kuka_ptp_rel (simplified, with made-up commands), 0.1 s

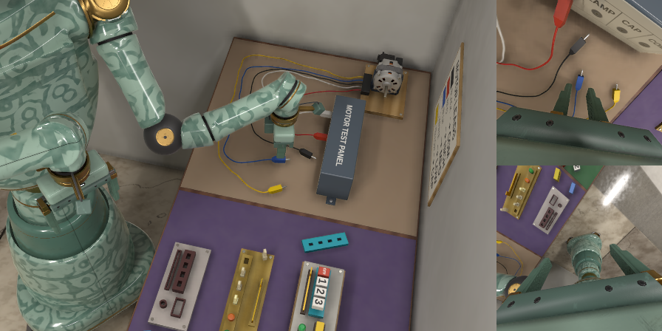R joints 115 16 -97 100 -104 103 -129, 411 -16 1119, 0 0 -100, 0 -100 0, 110. L joints 49 -7 71 96 90 128 112, 368 506 856, 0 0 -100, 80 -60 0, 29. Torso joints 364. Base. Camera 1050 -156 2086, -45 37 -81, 61 79 2

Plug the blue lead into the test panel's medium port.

L: PTP_REL {A1 -0.27, A2 -0.01, A3 0.01, A4 -0.30, A5 0.61, A6 -0.50, A7 0.57}
